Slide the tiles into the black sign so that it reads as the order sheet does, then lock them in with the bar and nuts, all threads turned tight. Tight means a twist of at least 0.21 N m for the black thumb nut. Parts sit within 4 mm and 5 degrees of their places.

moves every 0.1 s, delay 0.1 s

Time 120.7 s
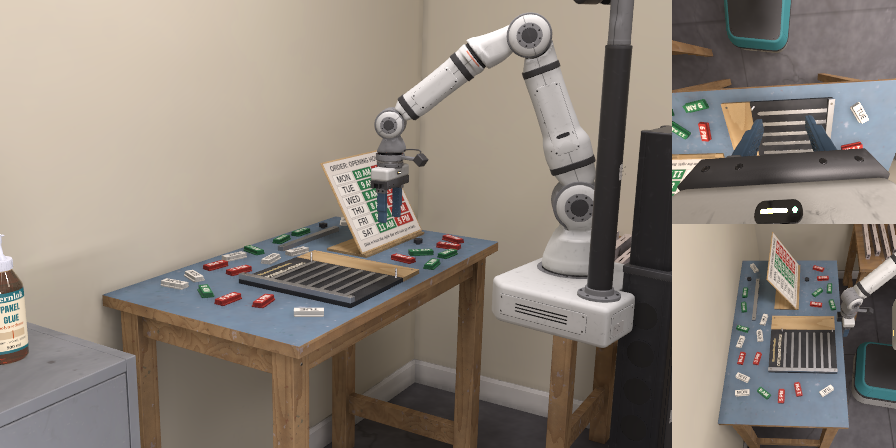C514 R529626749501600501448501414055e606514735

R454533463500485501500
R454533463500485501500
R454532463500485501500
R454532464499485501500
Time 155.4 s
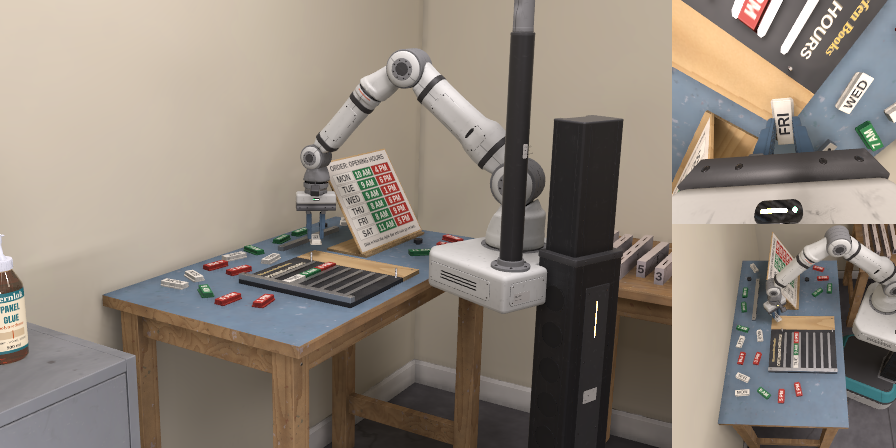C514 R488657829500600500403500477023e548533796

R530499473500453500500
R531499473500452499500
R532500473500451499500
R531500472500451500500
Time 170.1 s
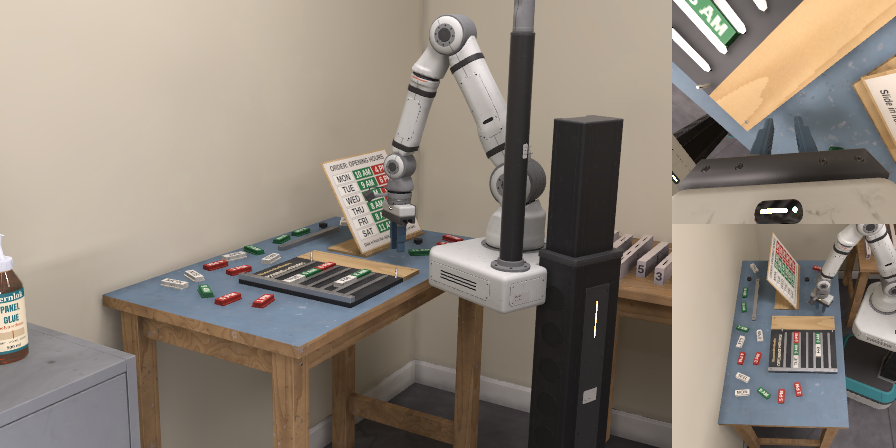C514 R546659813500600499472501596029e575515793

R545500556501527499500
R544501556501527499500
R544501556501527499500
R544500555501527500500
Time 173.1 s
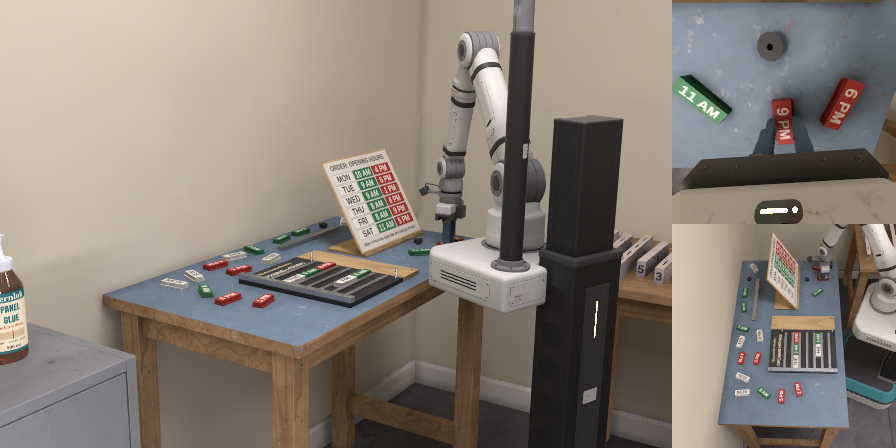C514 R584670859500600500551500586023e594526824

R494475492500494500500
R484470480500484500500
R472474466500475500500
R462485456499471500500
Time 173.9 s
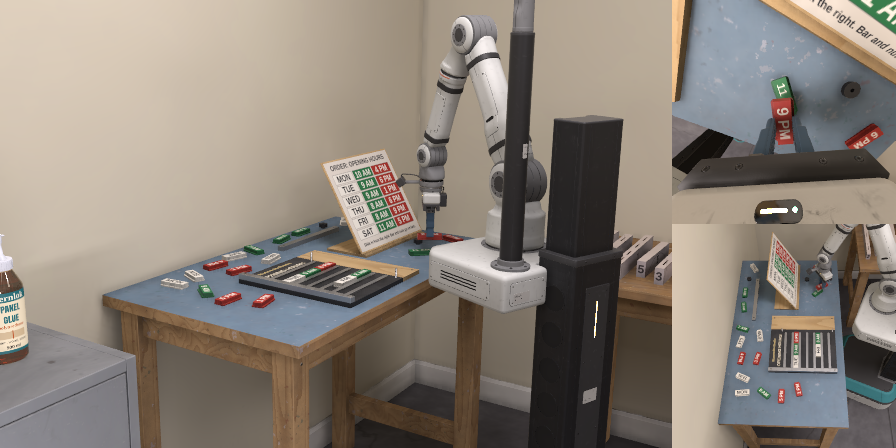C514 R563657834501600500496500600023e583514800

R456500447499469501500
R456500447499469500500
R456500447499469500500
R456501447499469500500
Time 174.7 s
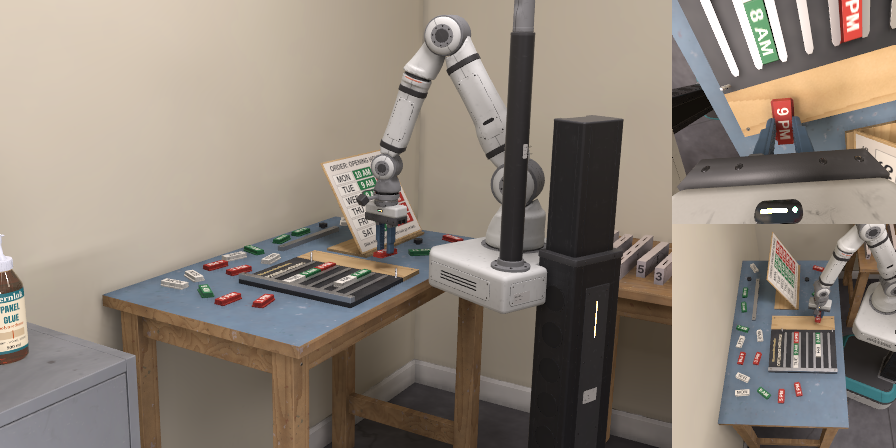C514 R530660796500600500424500565023e563517781

R494515493500491500500
hold
hold
hold
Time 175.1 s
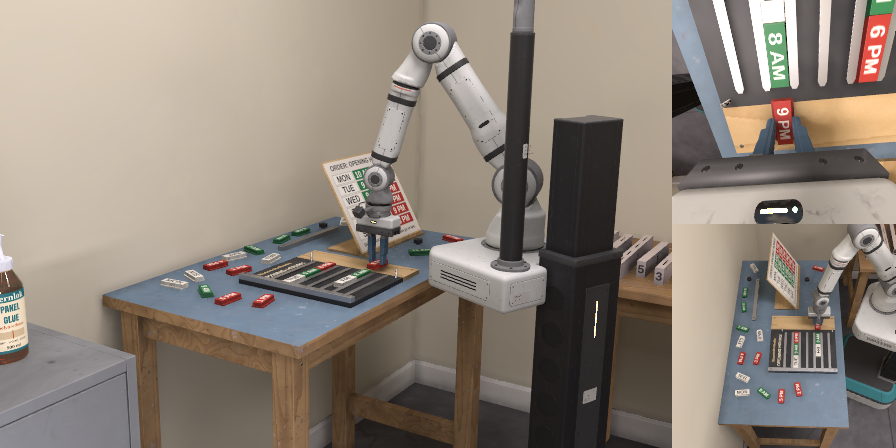C514 R527664793500600500417500556023e559519782

R500500500
hold
R500502500
R499504499
R499506499
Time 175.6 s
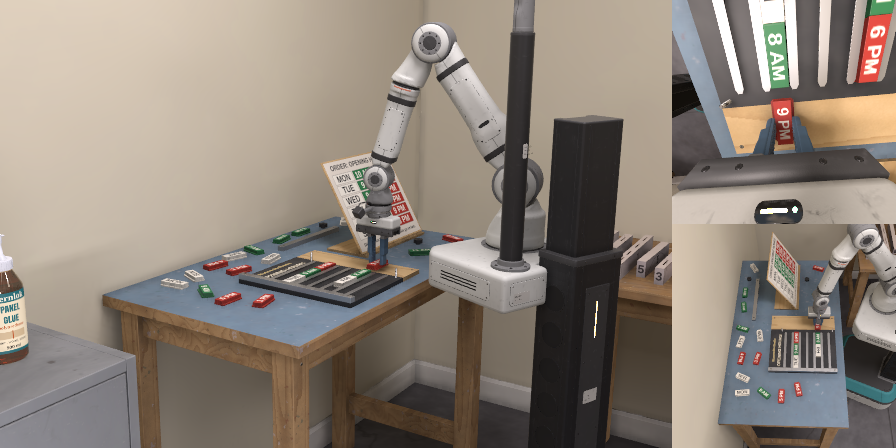C514 R527665793500600500418500557023e558520782

R498506498
R498504497
R497502494
R495503492
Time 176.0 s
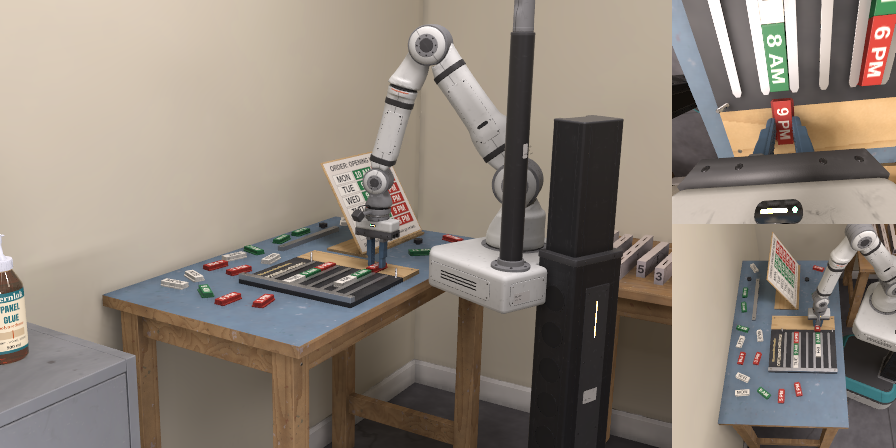C514 R527667792500600500418500557023e556521781

R494503490
R492502487
R490502484
R488502482499499500500
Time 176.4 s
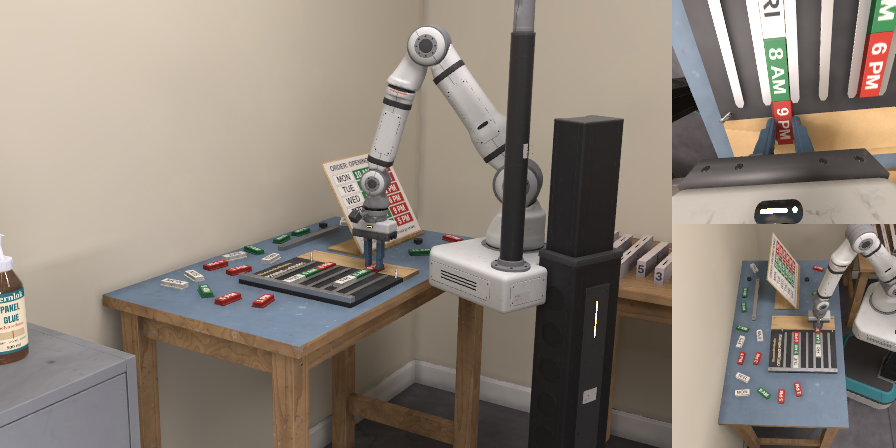C514 R524667789500600500418500557023e555521779

R488501481
R487501480
R487501480
R489501482
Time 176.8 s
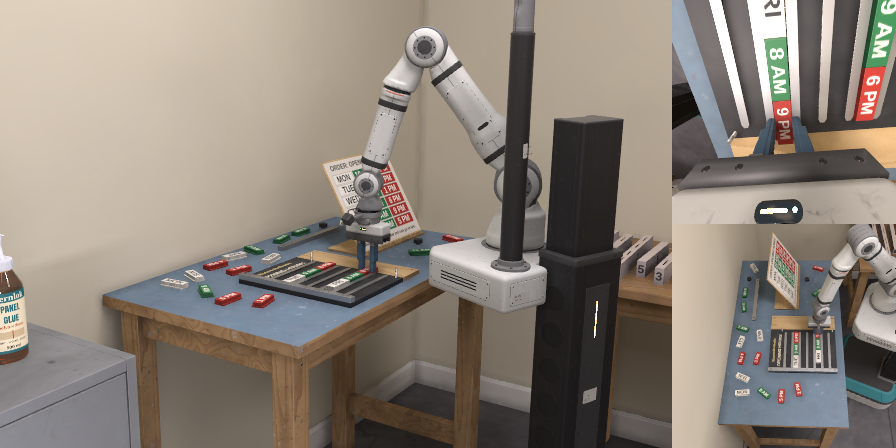C514 R519667782500600500417500556023e553522775

R491501485
R494501489
hold
hold
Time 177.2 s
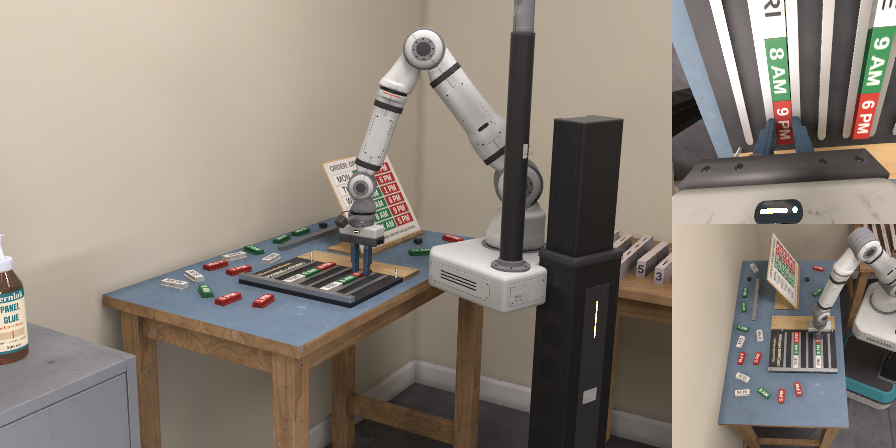C514 R516667776500600500417500556023e551523771

R499501497499500500510
R499501498499500501506
hold
R500500499499500500500
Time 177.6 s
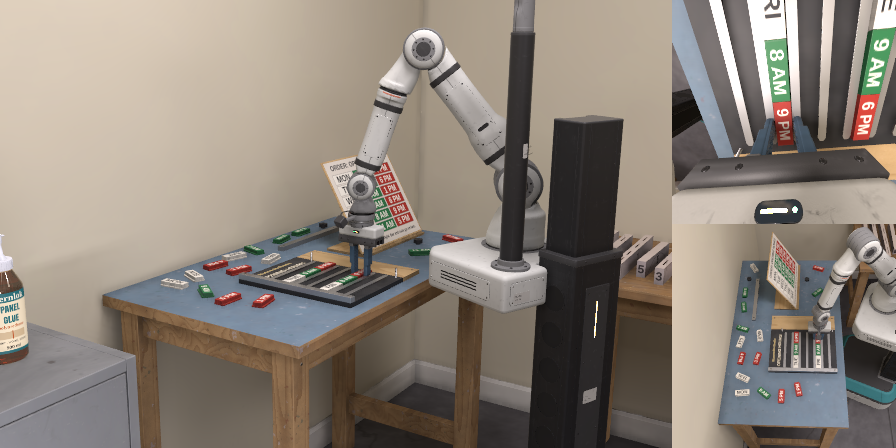C514 R515667776500600500417500556029e551523771

R500498500
R499490501
R496482503500497500500
R483481510500484501500
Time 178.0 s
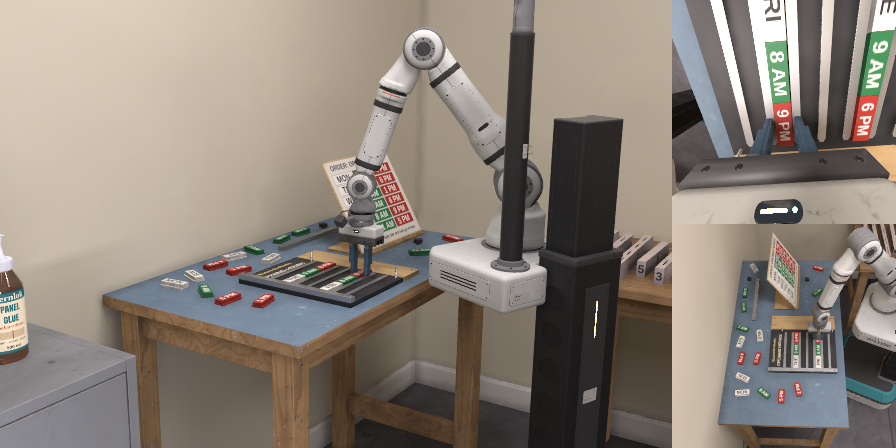C514 R515666776500600499417501556029e552522771

R467486519499470502500
R455493526499459502500
R451496530499455503500
R451499530500453504500
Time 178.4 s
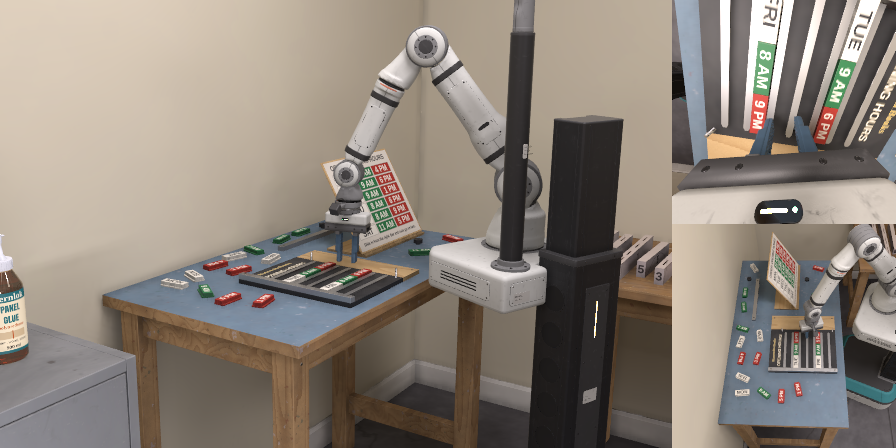C514 R504660783498600498403499524029e553522774

R450500530500452504500
R450500530501452504500
R450500530501452505500
R450500530501453505500
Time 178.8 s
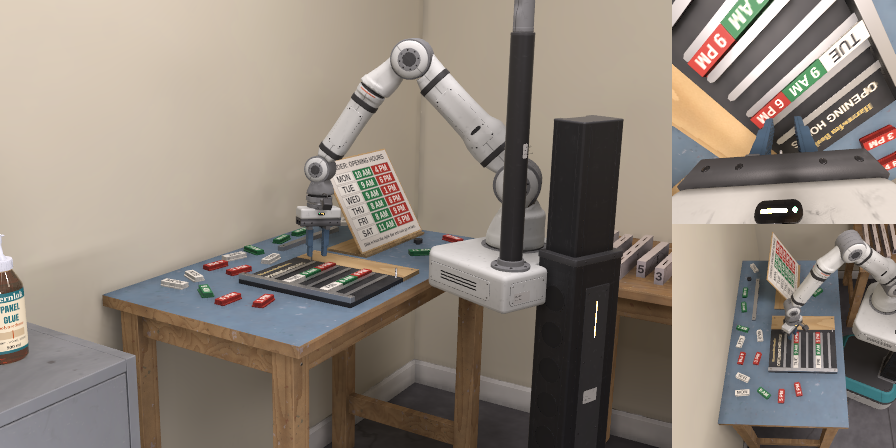C514 R481659797495600495413494452029e542533783

R450500530502453506500
R450500530502453506500
R450500530502452506500
R450500530503453506500
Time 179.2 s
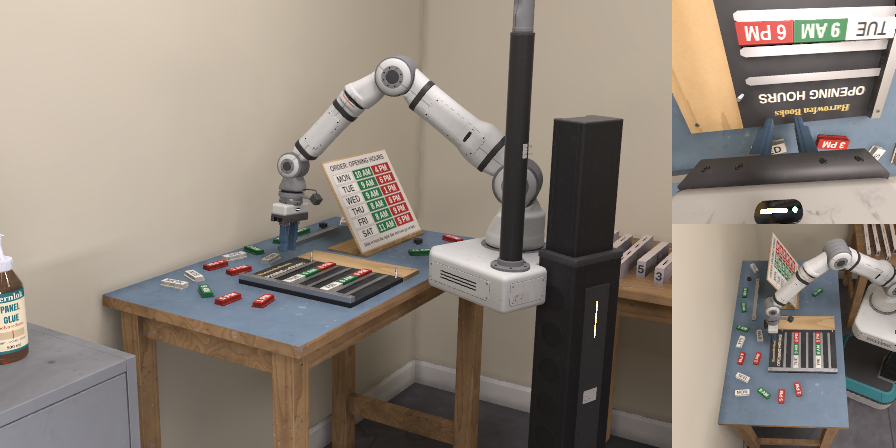C514 R464659807493599493453490412029e536542788

R450500529503453507500
R451500529503454507500
R453500528503456507500
R458501524503461507500
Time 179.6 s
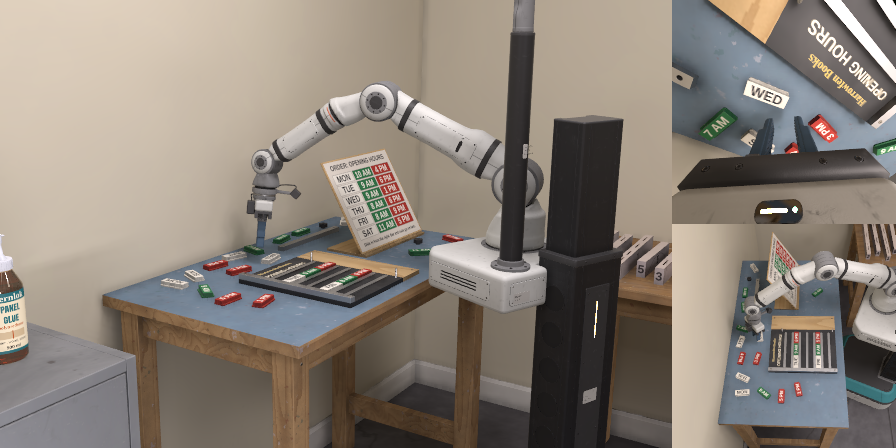C514 R444659820490599490518492402029e527559796

R465501521503467506500
R474501516503476505500
R482502511502483504500
R490501504
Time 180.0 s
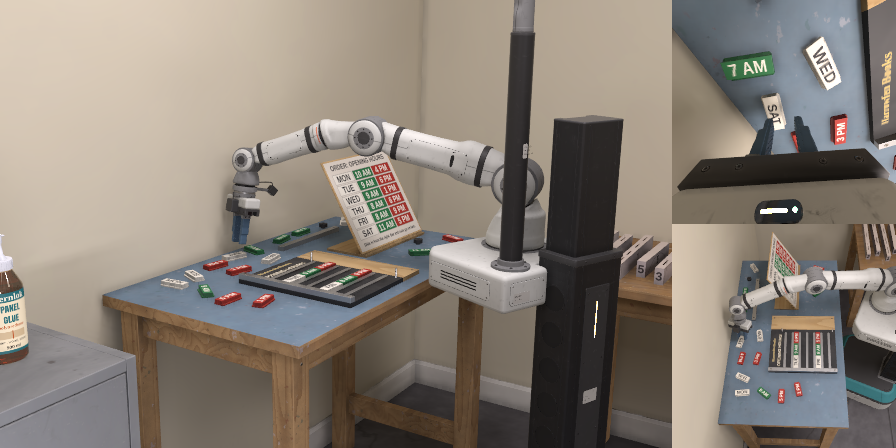C514 R430660829488599488561498421029e520582801

R497500501501497501500
hold
hold
hold
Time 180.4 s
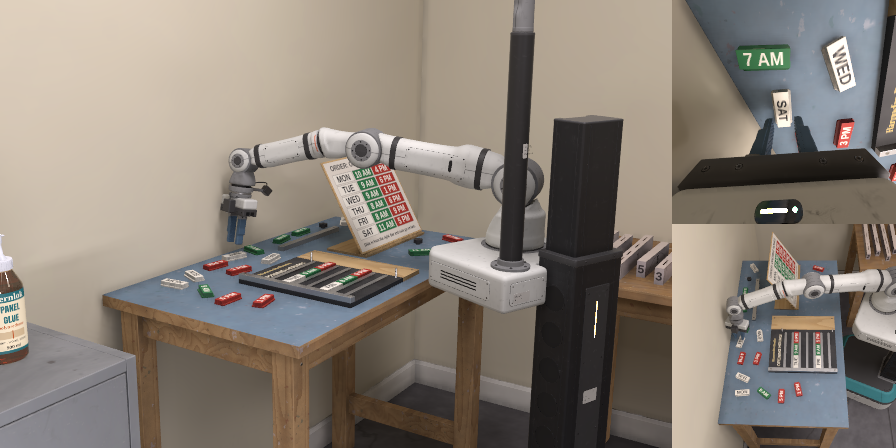C514 R427660830487599489567500426029e520588801

R499504500500500500511
R499508501
R499513501
R499514501
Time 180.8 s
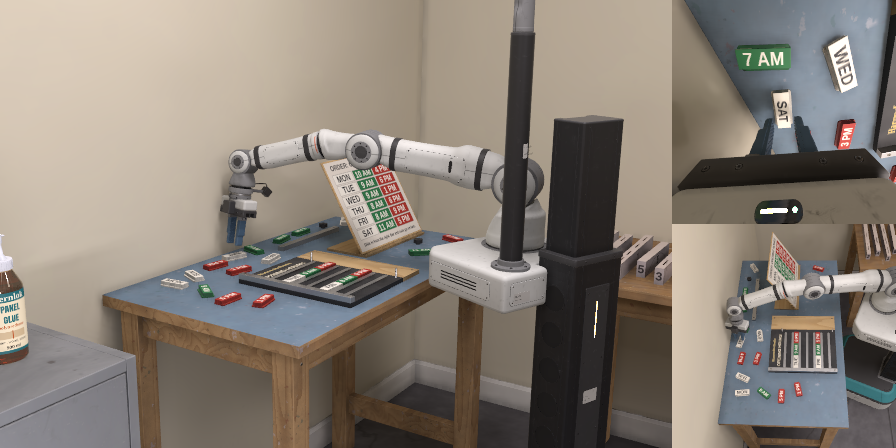C514 R427662830487599489567500426033e519591801

R499514500
R499513500
R500510500
R500507500
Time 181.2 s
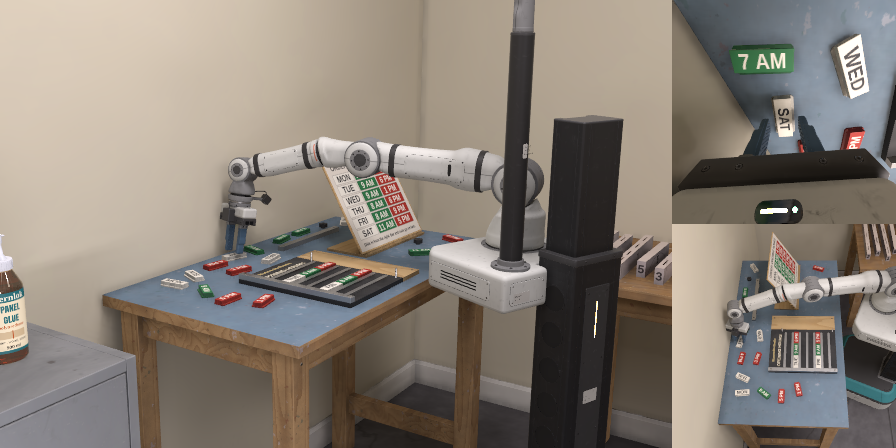C514 R427667830487599489567500426040e519595802

hold
hold
hold
R501499499
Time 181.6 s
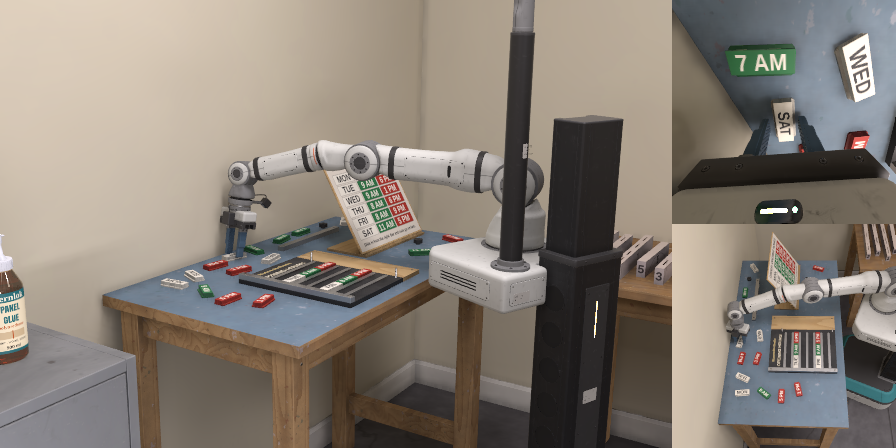C514 R427669830487599489567500426040e519596802

hold
hold
R500500500
hold
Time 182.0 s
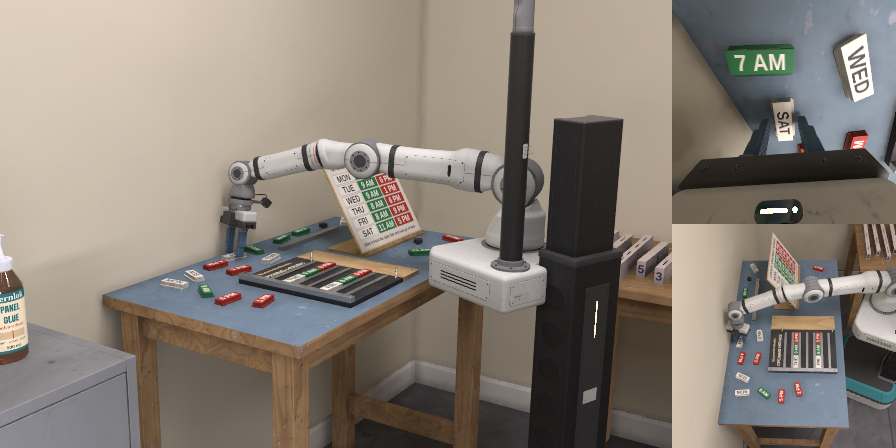C514 R427669830487599489567500426040e519595802

hold
R500500500500500500460
hold
hold
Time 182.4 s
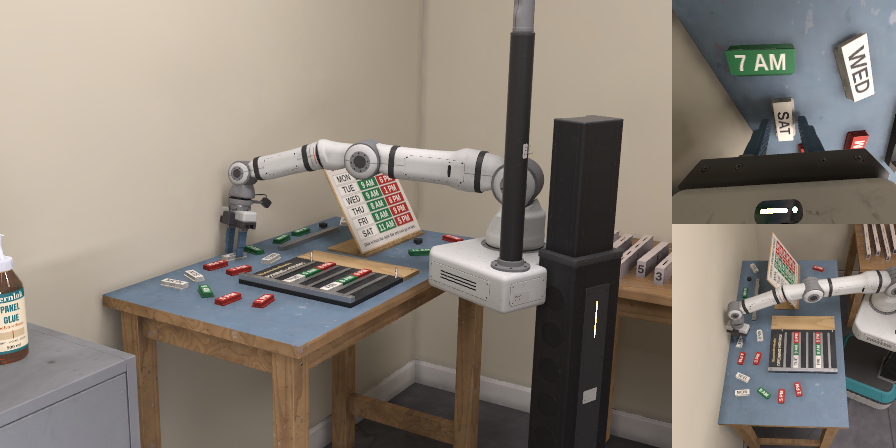C514 R427669830487599489567500426040e519596802

hold
hold
hold
R501495500
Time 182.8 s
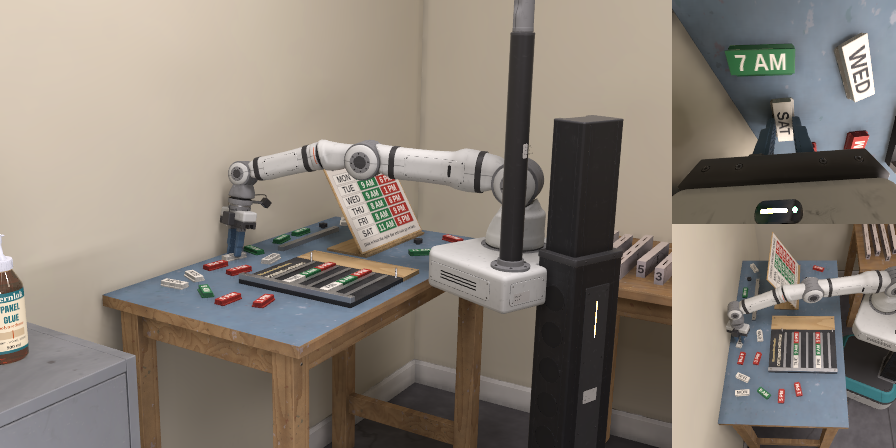C514 R427669830487599489567500426023e519596802

R502486499
R509481497500505500500
R520482493499514498500
R532485489499524496500
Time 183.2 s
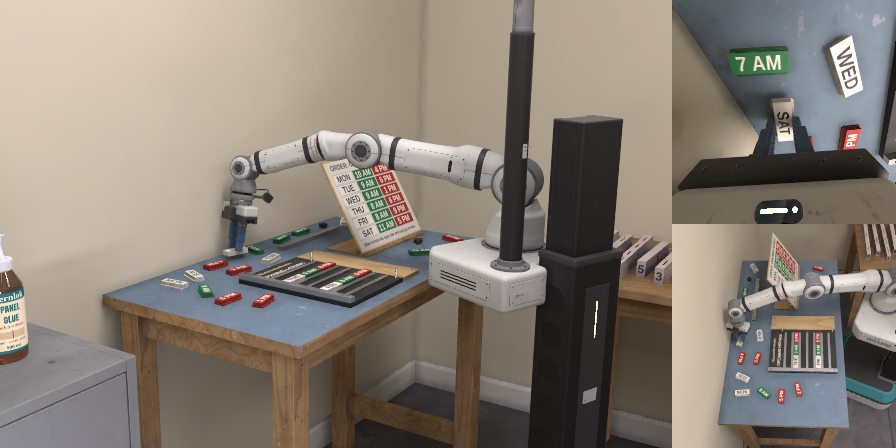C514 R429665829487599489563500423023e519588801

R544487486499532494500
R554489482499539493500
R562490479499545492500
R566491477500548492500
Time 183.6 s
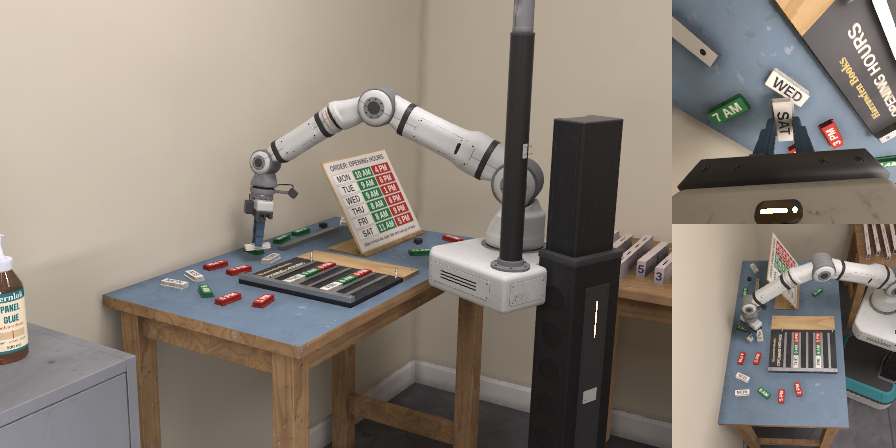C514 R447660823490599493521495402023e527560797

R567493476501549493500
R567494476501549494500
R567495475501550495500
R567497475502550495500
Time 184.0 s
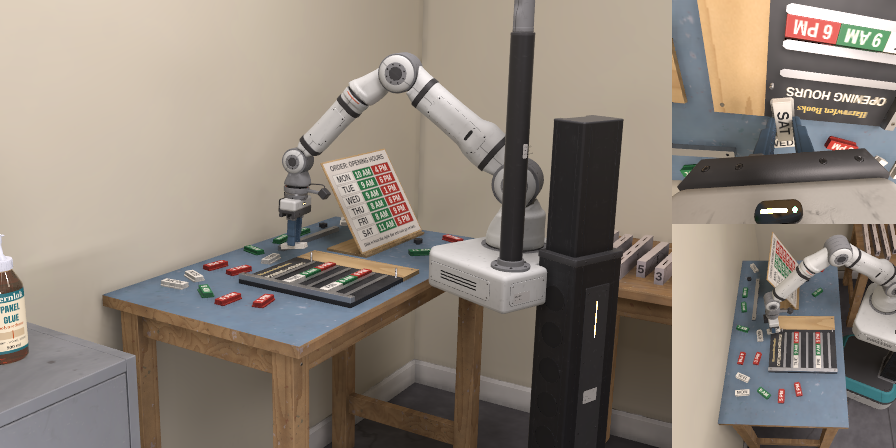C514 R474657813495600500454497411023e539538790

R567498474503550496500
R566499474504550497500
R566500474504550498500
R566501474505549499500
